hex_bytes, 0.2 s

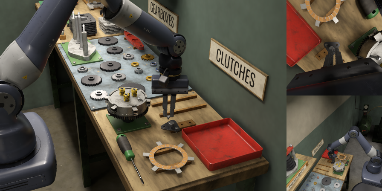R 82 651 998, -1 99 -14, -100 -1 0, 10. Base. Camera 715, 0 51 86, 100 0 0

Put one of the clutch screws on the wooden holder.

7587898137DEA7A8ECEED800800800
